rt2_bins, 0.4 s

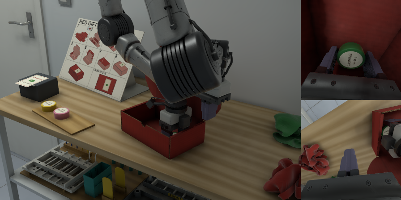R 251 -226 1022, 0 0 -100, -40 92 0, 0. L 210 -84 873, 0 0 -100, 91 40 0, 61. Base. Camera -171 -1025 1472, 27 87 -42, 95 -30 0

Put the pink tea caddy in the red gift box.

0 128 128 128 128 128 128 254 128 128 141 128 128 128 58 128 128 128
